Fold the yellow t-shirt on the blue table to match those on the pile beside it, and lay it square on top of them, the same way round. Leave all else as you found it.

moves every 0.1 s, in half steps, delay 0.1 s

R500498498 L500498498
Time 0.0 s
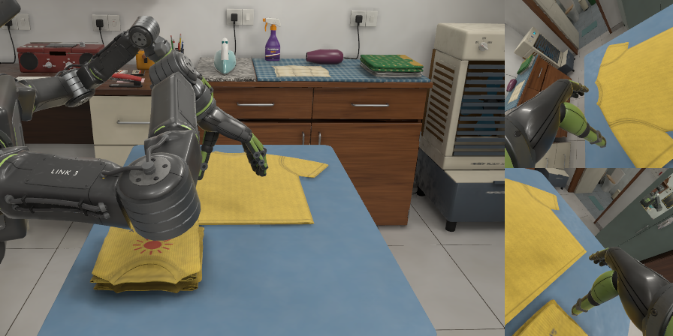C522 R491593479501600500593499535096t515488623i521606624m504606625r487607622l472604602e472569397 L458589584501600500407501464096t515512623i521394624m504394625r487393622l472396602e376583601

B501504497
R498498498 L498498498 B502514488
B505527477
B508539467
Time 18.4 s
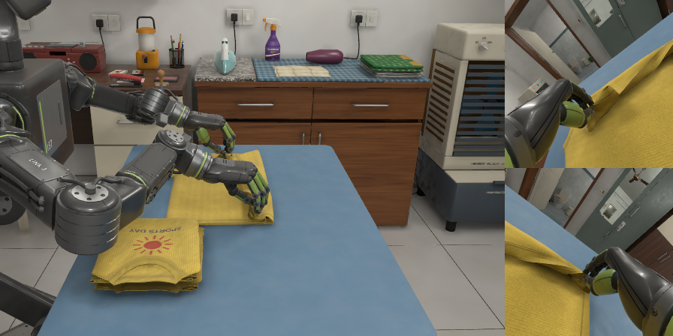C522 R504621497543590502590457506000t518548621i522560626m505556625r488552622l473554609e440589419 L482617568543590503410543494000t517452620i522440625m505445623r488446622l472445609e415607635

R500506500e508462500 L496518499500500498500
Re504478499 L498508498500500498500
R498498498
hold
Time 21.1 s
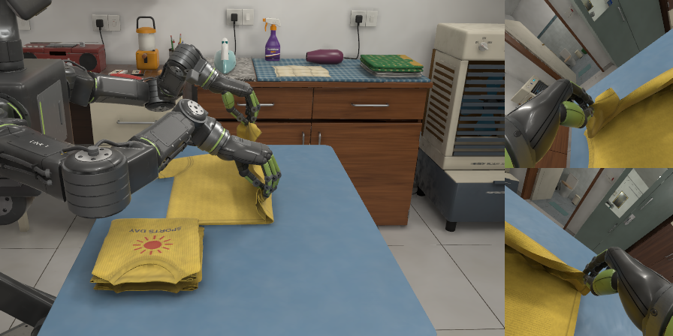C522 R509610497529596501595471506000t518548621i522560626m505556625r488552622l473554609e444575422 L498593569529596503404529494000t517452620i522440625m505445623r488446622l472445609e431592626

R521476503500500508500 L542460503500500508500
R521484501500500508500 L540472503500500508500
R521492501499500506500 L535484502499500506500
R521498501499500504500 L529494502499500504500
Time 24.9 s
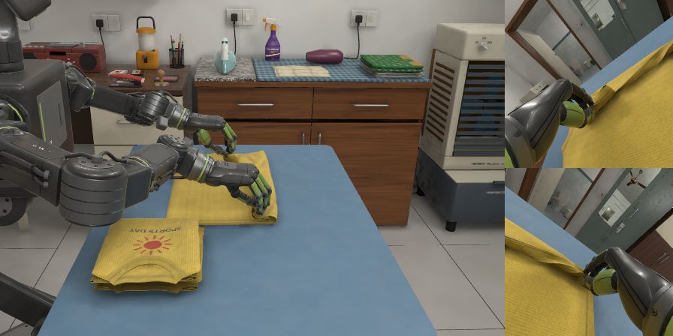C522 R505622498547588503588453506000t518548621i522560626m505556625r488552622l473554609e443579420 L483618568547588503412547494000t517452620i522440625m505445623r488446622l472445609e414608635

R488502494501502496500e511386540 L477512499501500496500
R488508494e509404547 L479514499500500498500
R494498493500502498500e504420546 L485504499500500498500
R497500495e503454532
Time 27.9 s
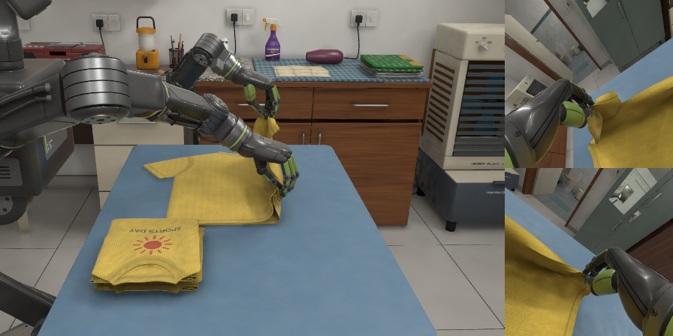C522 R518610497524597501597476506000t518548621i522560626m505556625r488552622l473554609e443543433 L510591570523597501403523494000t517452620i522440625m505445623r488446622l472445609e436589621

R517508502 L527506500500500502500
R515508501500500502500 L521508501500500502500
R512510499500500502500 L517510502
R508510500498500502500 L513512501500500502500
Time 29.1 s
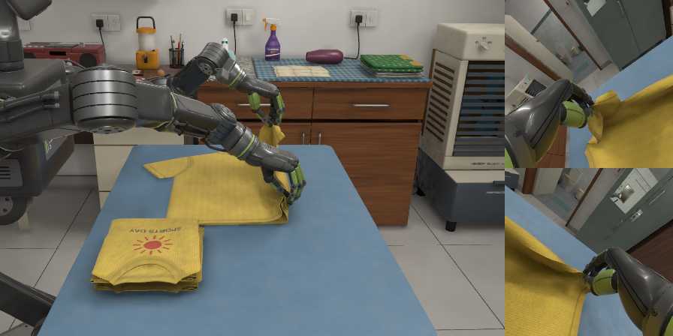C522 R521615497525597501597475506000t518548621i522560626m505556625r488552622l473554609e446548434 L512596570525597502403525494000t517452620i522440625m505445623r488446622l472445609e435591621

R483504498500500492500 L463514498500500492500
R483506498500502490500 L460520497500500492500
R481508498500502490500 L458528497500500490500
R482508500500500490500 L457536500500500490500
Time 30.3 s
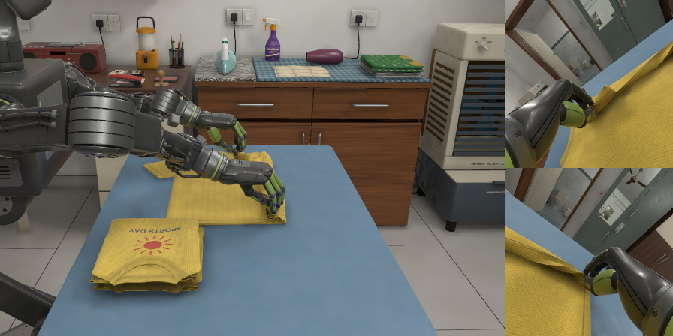C522 R512621497546589502589454505000t518548621i522560626m505556625r488552622l473554609e445556429 L490616569546589503411546494000t517452620i522440625m505445623r488446622l472445609e416608633

R491504498501500496500 L482518500501500494500e483506508
R492502500501500496500 L485514499
R494502499499500496500 L489508498500500498500
L494504499500500498500
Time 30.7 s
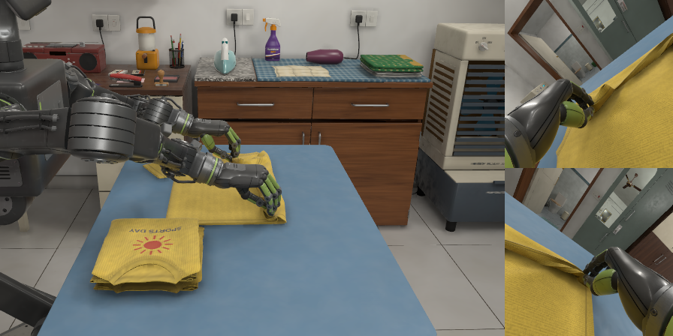C522 R511622497549587503587451505000t518548621i522560626m505556625r488552622l473554609e446558428 L487620569549587503413549495000t517452620i522440625m505445623r488446622l472445609e413610634

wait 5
L500498498
hold
hold
hold
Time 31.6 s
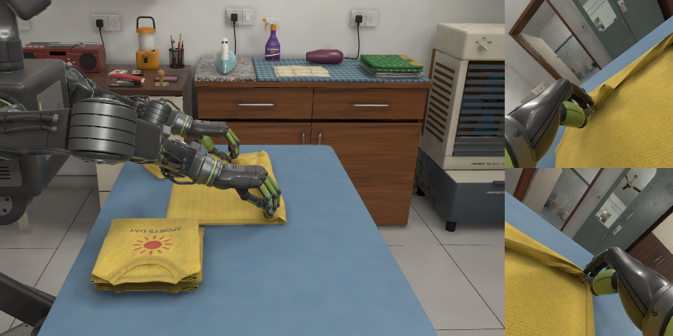C522 R511622497550587502587450505000t518548621i522560626m505556625r488552622l473554609e446558428 L486621568550587503413550495000t517452620i522440625m505445623r488446622l472445609e412610634

R496498501
R494498499
R489498498 L496498499
R487500497e498488500 L494500499
R485500497e499482506 L494500499
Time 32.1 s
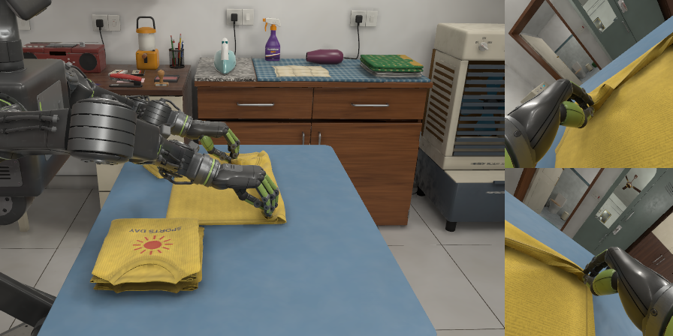C522 R509622497549587502587450505000t518548621i522560626m505556625r488552622l473554609e446558428 L486621568550587503413550495000t517452620i522440625m505445623r488446622l472445609e412610634

R485498499e500484508 L494500499
R487498499e500484508 L494500499m500505498
R494498499500500502500t500512494i498485494m500495498r500502500l499502500 L496498499500500502500t501489495i499514495m500503499r500499500l500498500
Rt498496501i499495498m499502500r500508500l499508500 L498496500t499505502i499504499m500496501r500493500l500494500
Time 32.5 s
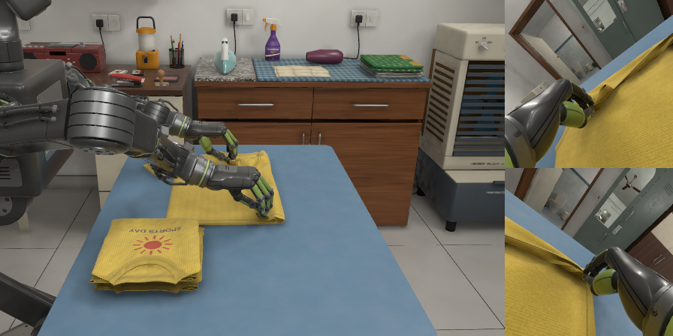C522 R507622496550587502587450505000t518548621i522560626m505556625r488552622l473554609e445554429 L485621568550587503413550495000t517452620i522440625m504445624r488446622l472445609e412611635

R500496500499500504500t497484503i499503499m499507500r500510500l500507500 L500494500499500504500t498516504i499498500m500492502r500492500l499491500
R498494500499500506500t497483504l500506500 L500494500499500506500t498519504i499496500m500491502r500492500l500492500
R498492500499500506500t498481503i500508501m500509501r500509500l500507500 L500494498499500506500t499518503i500492501m500492501r500492500l500492500
R500494500499500506500t499491501i500506501l500508500 L500492498499500506500t500508501i500495500m500496500r500495500l501495500
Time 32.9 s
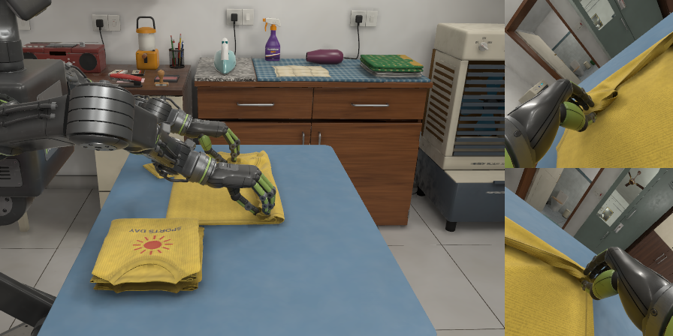C522 R507622497546589502588454506014t515533624i521562625m504562625r488562622l472561609e445553430 L485621568546589503412546495015t515467624i521437625m504437626r488438622l472435609e413610634

R500492500500500508500t500493500i500506500m500506500r500507500l501509500 L500492500500500508500t500506500i500495500m500495500r500494500l501494500
R500492500500500508500t500497500l500506500e496498493 L500492500500500508500r500496500
R500492498500500510500e496504491 L500492500500500508500l500497500
R500494498500500510500e496502493 L500492500500500510500
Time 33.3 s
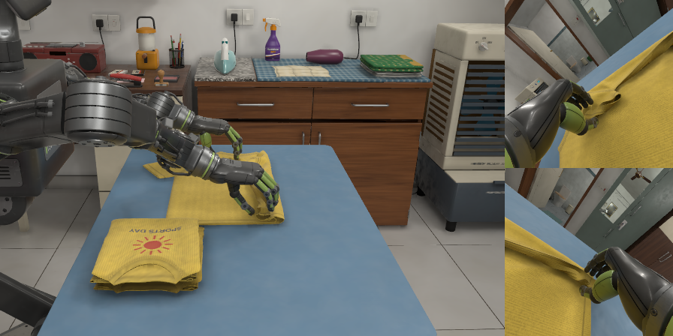C522 R507621497541591502591459506029t515524625i521569625m504569625r488569622l472571609e444551429 L485620568541591502409541494029t515475624i521431626m504431626r488431622l473429609e415608634

R498494498499500506500
R498496500
hold
hold
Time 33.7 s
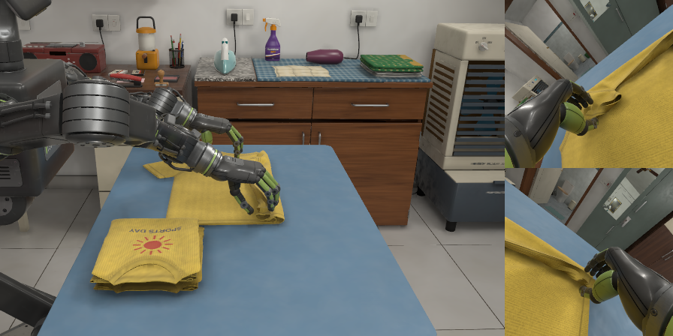C522 R507620497537593502593463506030t514524625i521569625m504569625r488570622l472572609e444551428 L485619568537593503407537494030t515476624i521431626m504431626r488430622l473428609e416607633

R502496502499500504500t501498500i500502500m500502500r500502500l500502500 L498492498498500502500
R507492505500500510500t501496500i500504500m500504500r500504500l500504500 L498488500499500504500
R510490510499500515500 L498486500501500506500
R511488512498500517500t500495500i500505500m500505500r500505500l500505500 L498484500499500506500t500502500i500498500m500498500r500498500l500498500
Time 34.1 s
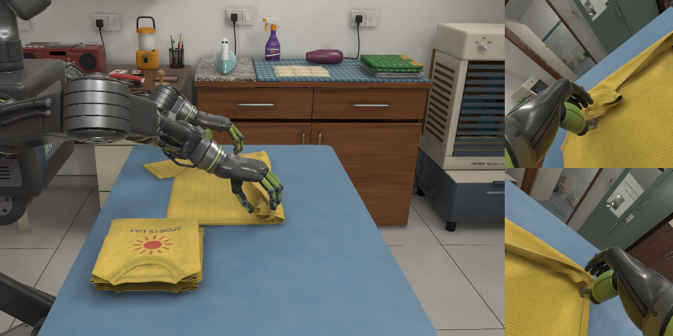C522 R508620497532595502595468506035t515522625i521572625m504572625r488572622l472574609e444550429 L485618568535594502407535494030t515476624i521431626m504431626r488430622l473428609e417607633

R511490512498500519500 L498480500499500506500
R511490512499500523500 L497478503500500508500t500503500i500497500m500497500r500497500l500497500
R509492510500500525500 L496478501500500510500
R504496509500500525500 L496476501500500510500
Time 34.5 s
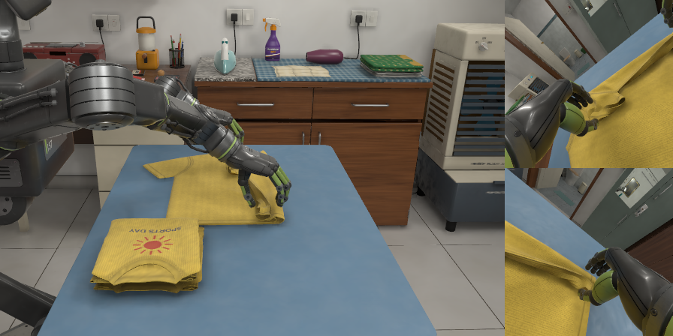C522 R510618500517599500598483506043t515518625i521576625m504576625r488576622l472578609e445546434 L485614569530595502405530494035t515478624i521428626m504428626r488428622l472426609e419604632

R502502508500500525500 L497476503500500510500
R500508508500500525500 L495478503498500511500
R498512509498498525500 L495476503498500511500
R497512507500498525500 L493476504499500513500
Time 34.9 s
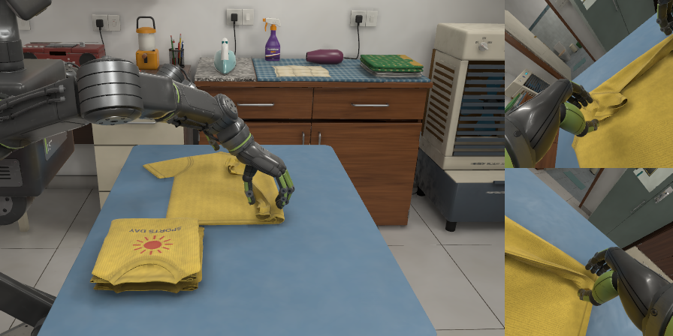C522 R510619502498600499600502506043t515518625i521576625m504576625r488576622l472578609e447545438 L484610569522598501403522494036t515479624i521428626m504427626r488427622l472425609e422601631

R497506505500500518500 L493478504501500512500
R493502504498500511500 L493478504501500512500
R486498503499500504500 L491478504499500513500e510476500
R482496500 L491480504499500513500
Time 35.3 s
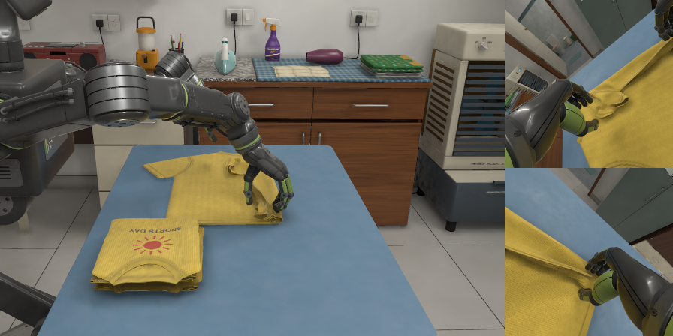C522 R509621503486599498599514506043t515518625i521576625m504576625r488576622l472578609e449547441 L482605570513599501401513494036t515479624i521428626m504427626r488427622l472425609e425598630

R477496497 L491482504500500510500
R476498495 L491484504500500510500e506480501
R476500495 L493486504500500508500e503474505
R477498497 L493486504500500508500e502476508
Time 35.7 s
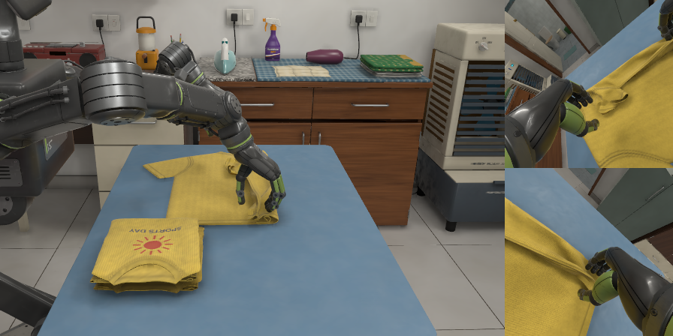C522 R504621503486599499599514506043t515518625i521576625m504576625r488576622l472578609e448546440 L480602572504600500400504494036t515479624i521428626m504427626r488427622l472425609e427593631

R481498496 L493490504499500506500e499480506
R485498495 L495492503499500504500e499482504
R489498496 Le500492500
L498498498500500502500
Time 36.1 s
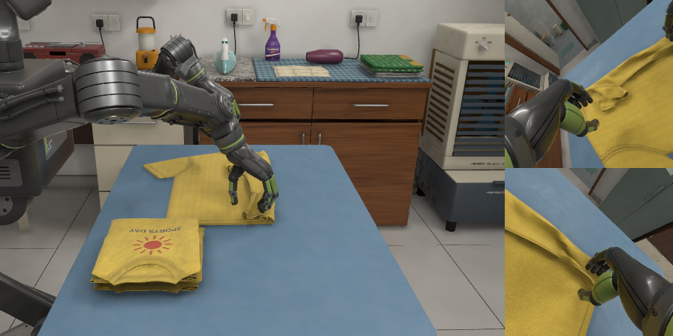C522 R501621502486599499599514506043t515518625i521576625m504576625r488576622l472578609e446545438 L479600572500600500400500494036t515479624i521428626m504427626r488427622l472425609e427588632

hold
hold
hold
R502498502
R509498502
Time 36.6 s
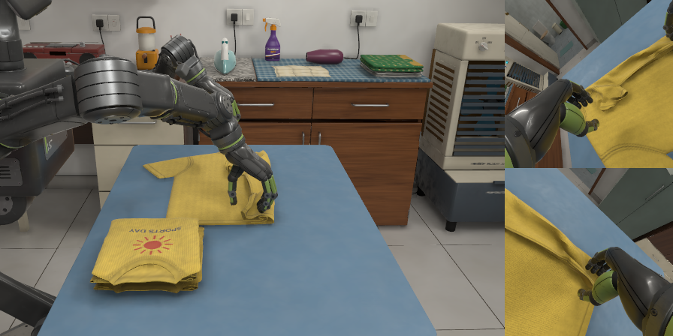C522 R501621502486599499599514506043t515518625i521576625m504576625r488576622l472578609e446545437 L479600572499600500400499494036t515479624i521428626m504427626r488427622l472425609e427588632

R513498501
R513498501
R515498501
R515498501
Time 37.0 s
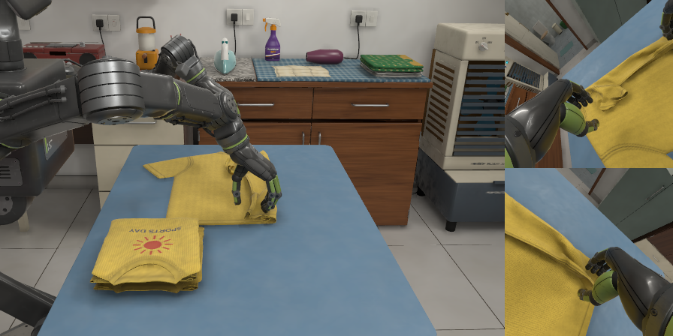C522 R503621503486599499599514506043t515518625i521576625m504576625r488576622l472578609e447546439 L479600572500600500400500494036t515479624i521428626m504427626r488427622l472425609e427588632

R515498501
R515498501
R512498499
R510498498
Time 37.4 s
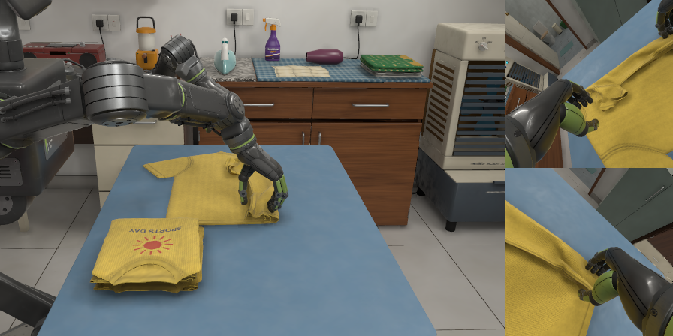C522 R507621503486599499599514506043t515518625i521576625m504576625r488576622l472578609e448547440 L479600572500600500400500494036t515479624i521428626m504427626r488427622l472425609e427588632

R506492499502500498500
R503484497501500496500e496488501
R501478496501500494500
R499474496500500492500
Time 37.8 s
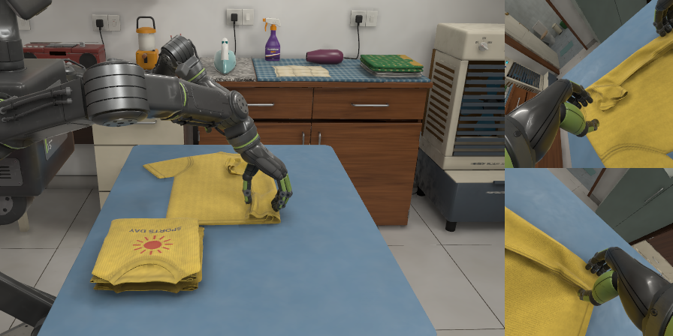C522 R509620503487599499599513506043t515518625i521576625m504576625r488576622l472578609e448546441 L479600572500600500400500494036t515479624i521428626m504427626r488427622l472425609e427588632

R496472493500500492500
R493470489500500492500
R489468488500500492500
R485468487501500494500
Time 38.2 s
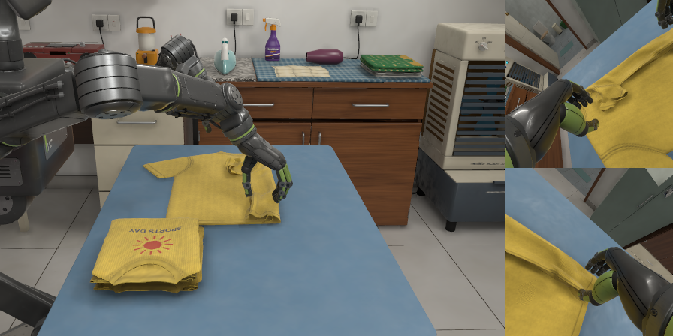C522 R509614501493600499600507506043t515518625i521576625m504576625r488576622l472578609e446543438 L479600572500600500400500494036t515479624i521428626m504427626r488427622l472425609e427588632

R485470487501500494500
R485472487501500494500
R487476489499500496500
R488480491499500496500
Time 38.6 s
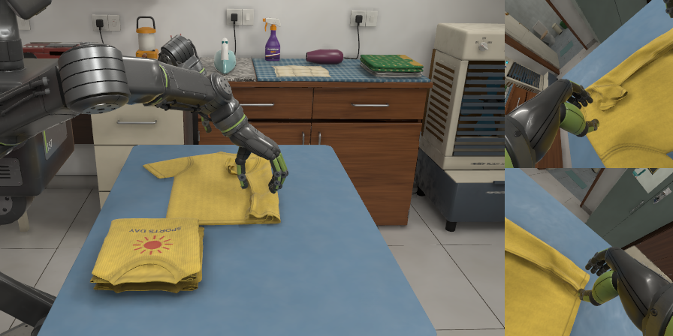C522 R506608499498600500600502506043t515518625i521576625m504576625r488576622l472578609e442540434 L479600572500600500400500494036t515479624i521428626m504427626r488427622l472425609e427588632

hold
R495494497
hold
R500498500
hold
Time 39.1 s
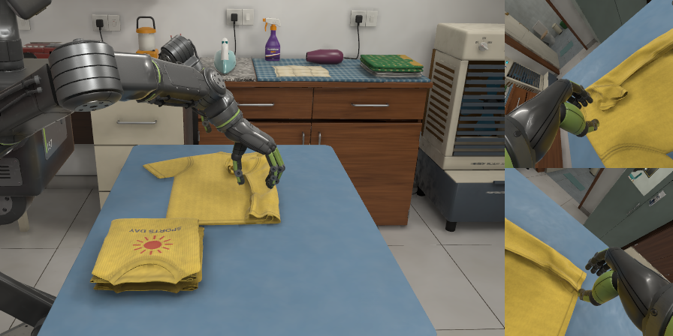C522 R504605497500600499600500506043t515518625i521576625m504576625r488576622l472578609e440538432 L479600572500600500400500494036t515479624i521428626m504427626r488427622l472425609e427588632

R498498500 B499500500
B490500500
B475500500
B461500500
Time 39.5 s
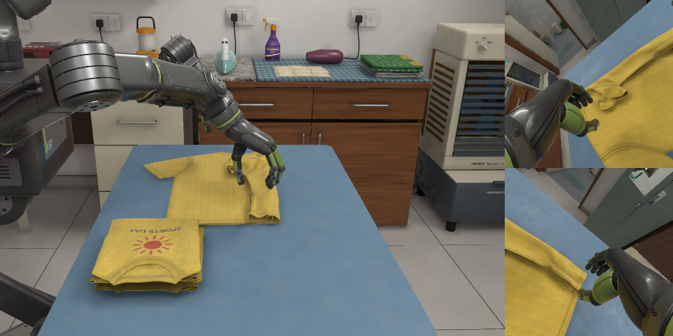C522 R504606498500600499600501506043t515518625i521576625m504576625r488576622l472578609e439538432 L478601572499600500400499494036t515479624i521428626m504427626r488427622l472425609e425588632

B454500500
B457500500
B468500501
B485500501
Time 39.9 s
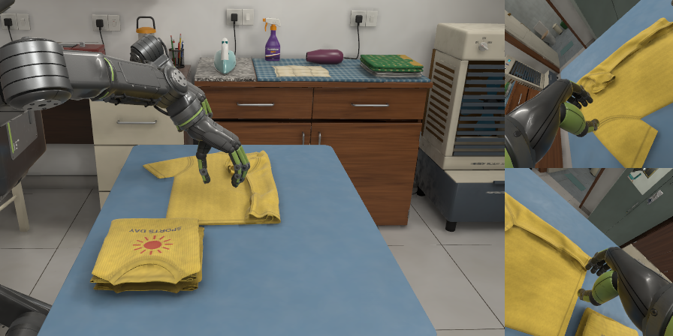C522 R484604496501600499600499506043t515518625i521576625m504576625r488576622l472578609e421538431 L458600571500600500400500494036t515479624i521428626m504427626r488427622l472425609e407588631

hold
hold
hold
hold
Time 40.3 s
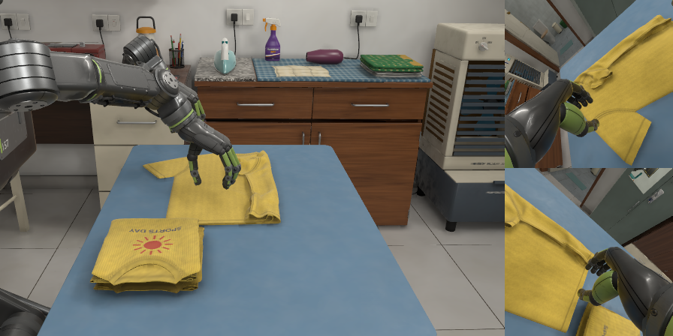C522 R482606496500600499600500506043t515518625i521576625m504576625r488576622l472578609e418539431 L456601571499600500400499494036t515479624i521428626m504427626r488427622l472425609e404588630

hold
hold
L500498500
hold
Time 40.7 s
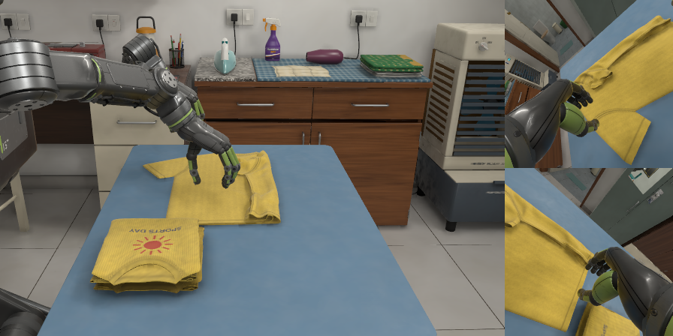C522 R481605496500600499600500506043t515518625i521576625m504576625r488576622l472578609e418538431 L455600571500600500400500494036t515479624i521428626m504427626r488427622l472425609e404588631

hold
R485498497t500507500i500496500m500496500r500495500l500496500 L487500499t500499500i500501500m500501500r500501500l500501500
R474498496 L477504497e489492515
R466502495t500507500i500496500m500496500r500495500l501496500 L468510495e486486518
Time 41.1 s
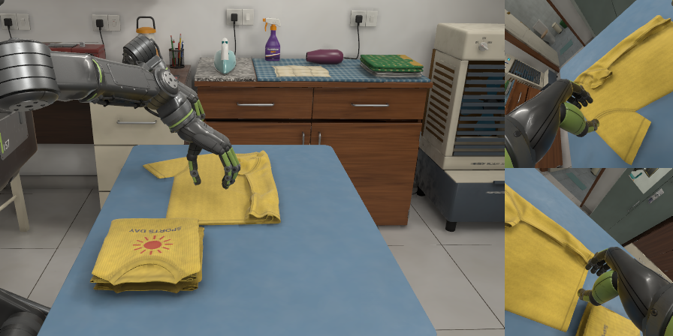C522 R481605496500600499600500506041t515519625i521575625m504575625r488576622l472578609e417538430 L455601571500600500400500494036t515479624i521428626m504428626r488427622l472425609e403588631

R462506494i500496500m500496500r500496500l501495500 L464514496e484494518
R459510493i500496500m500496500r500497500 L464518496
R459514493t500507499m500499500l500497500 L464524494500500500500
R462518494t500500499m500498500 L464526494
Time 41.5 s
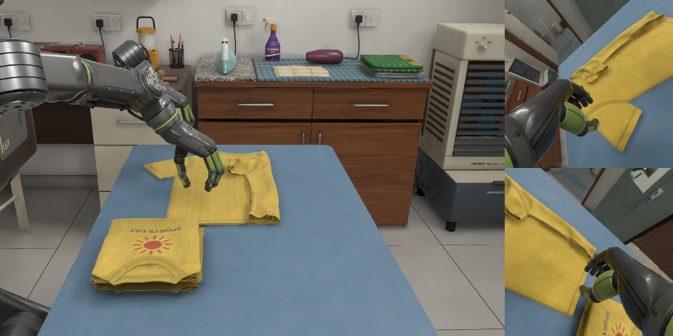C522 R473607495500600499600500506029t515525625i521569625m504569625r488569622l473571609e415538427 L448604570500600500400500494034t515478624i521429626m504428626r488428622l472426609e400587634

R466522495t500499500 L466530495
R472526496 L472532496
R477528497502502500500 L477532497
R481530498 L481532498
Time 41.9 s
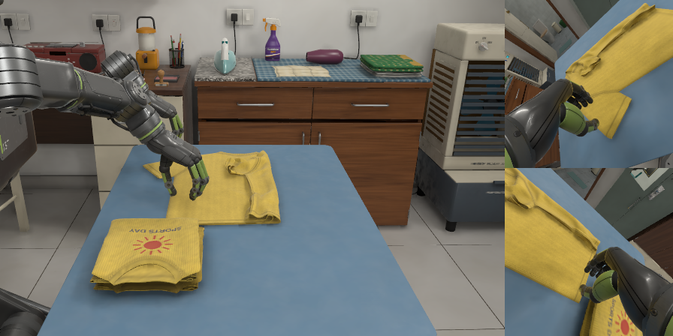C522 R466612494500600500600500506027t515526624i521568625m504568625r488569622l473570609e414539425 L441611569500600500400500494034t515478624i521429626m504428626r488428622l472426609e397591636

R487532497500500500500 L485532497
R491528498 L487528497
R494522499 L491522498
R494512499 L496512499
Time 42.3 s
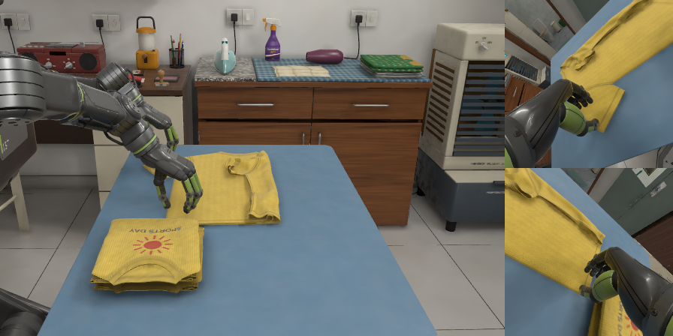C522 R463619494500600500600500506027t515526624i521568625m504568625r488569622l473570609e416543424 L438618569500600500400500494034t515478624i521429626m504428626r488428622l472426609e394594637

hold
L498498500
hold
R500498500
R500504500 L498504500
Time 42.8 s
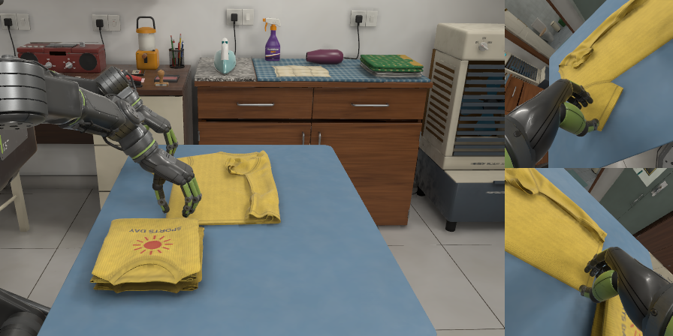C522 R462621494500600500600500506027t515526624i521568625m504568625r488569622l473570609e416544424 L438620569500600500400500494034t515478624i521429626m504428626r488428622l472426609e393595637

R498512500 L498512498
R498514498 L498514498
R498512498 L498512498
R498510498 L498508500
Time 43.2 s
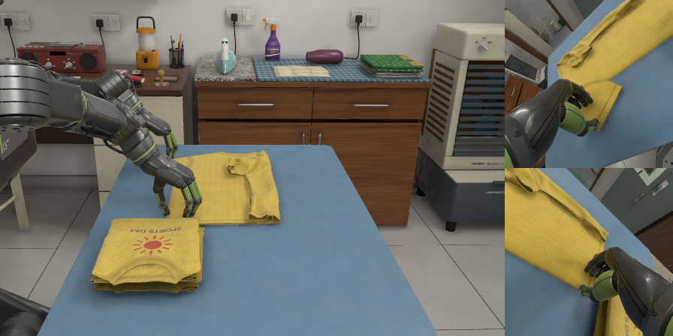C522 R463623494500600500600500506027t515526624i521568625m504568625r488569622l473570609e417545424 L438622568500600500400500494034t515478624i521429626m504428626r488428622l472426609e393596637

R498506500 L498506500
R498506500 L498506500
Rm500501501 L498506500
R498506498
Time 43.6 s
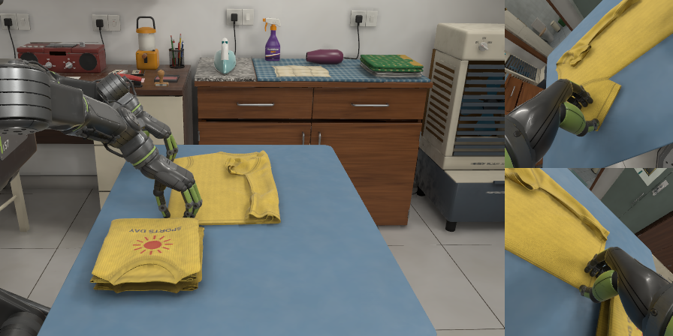C522 R463625494501600500600499506026t515526624i521568625m504567625r488569622l473570609e417546425 L438624569500600500400500494034t515478624i521429625m504428625r488428622l472426609e392597638

hold
Lt501500500
Ri501500501m501502501
hold
Lt500499500i500501500r500505500l500505500
L500506500t501492498i500505499m500502499r500506500l500507500
R498506500t500501500i500499500m500501500r500495500l500496500 L502506500t501484496i500509498m500505498
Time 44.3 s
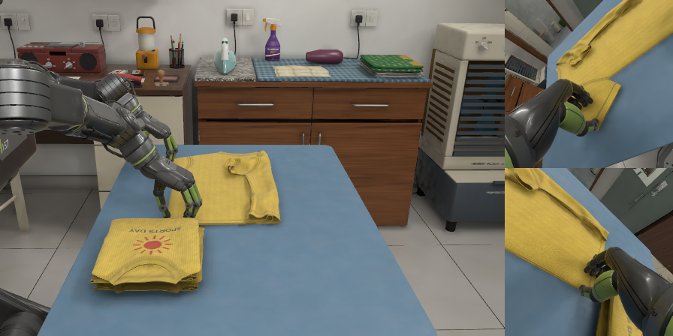C522 R463624494501600500600499506026t515526624i521567626m505567625r488569622l473570609e417546424 L438624569501600500400501494034t515478624i521429625m504429625r488430622l472429609e392597638

Rt500506499i500497499m499499500r500493500l500493500 L504504499t502475492i500514496m500507498r500503500
R500506500t501512497i499494498m499497499 Lt503474491i500514496m500508498r500502500
R502504500t502520494i499489497m500495499 L502502500i500511497m500507499r500503500l500502500
Rt503525490i499486496m500493498 L502502500t501489496i499509498m500506499r500504500l500504500
